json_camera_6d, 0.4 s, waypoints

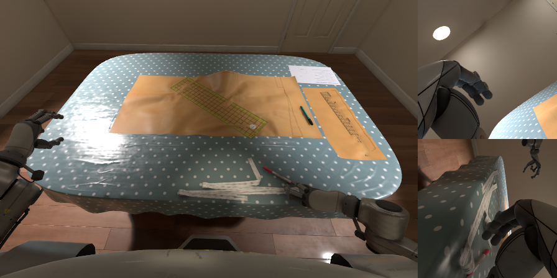R 335 191 635, -13 -14 98, -99 -5 -13, 60, tips 12 13 134, 25 88 135, 6 89 135, -10 43 71. L -537 -37 601, 2 -23 97, -2 97 23, 64, tips 12 -11 134, 26 -91 135, 7 -91 135, -11 -44 72. Camera 663, 0 -60 -80
{"right": {"position": [0.335, 0.191, 0.635], "rotation": [-0.067, 0.989, 0.134, -0.990, -0.049, -0.134], "gripper": 0.060, "thumb": [0.012, 0.013, 0.134], "index": [0.025, 0.088, 0.135], "middle": [0.006, 0.089, 0.135], "ring": [-0.010, 0.043, 0.071]}, "left": {"position": [-0.537, -0.037, 0.601], "rotation": [0.999, 0.029, -0.016, -0.025, 0.974, 0.226], "gripper": 0.064, "thumb": [0.012, -0.011, 0.134], "index": [0.026, -0.091, 0.135], "middle": [0.007, -0.091, 0.135], "ring": [-0.011, -0.044, 0.072]}}

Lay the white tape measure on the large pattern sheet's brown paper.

{"right": {"position": [0.334, 0.203, 0.656], "rotation": [-0.066, 0.989, 0.131, -0.990, -0.049, -0.133], "gripper": 0.060, "thumb": [0.012, 0.012, 0.134], "index": [0.025, 0.087, 0.135], "middle": [0.006, 0.089, 0.135], "ring": [-0.010, 0.043, 0.071]}, "left": {"position": [-0.537, -0.037, 0.601], "rotation": [0.999, 0.029, -0.016, -0.024, 0.973, 0.227], "gripper": 0.064, "thumb": [0.012, -0.011, 0.134], "index": [0.026, -0.092, 0.135], "middle": [0.007, -0.091, 0.135], "ring": [-0.011, -0.044, 0.072]}}
